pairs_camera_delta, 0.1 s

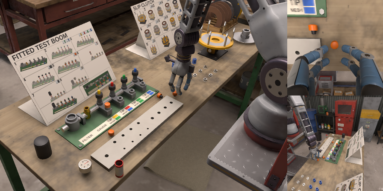R 161 -32 1246, -4 80 60, 60 -46 65, 31, tips 19 -23 146, 18 23 147, -18 23 147, -18 -23 146. Base. Camera 1576, 3 -79 -61

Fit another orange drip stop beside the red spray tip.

position x=-1 y=+0 z=+0 rotation rx=+0.1 ry=+0.1 rz=-0.1 grip=+1 thumb thumb_x=+0 thumb_y=-1 thumb_z=+0 index index_x=+0 index_y=+0 index_z=+0 middle middle_x=+0 middle_y=+0 middle_z=+0 ring ring_x=+0 ring_y=+0 ring_z=+0 | base forward=+0 left=+0 turn_left=+0.0
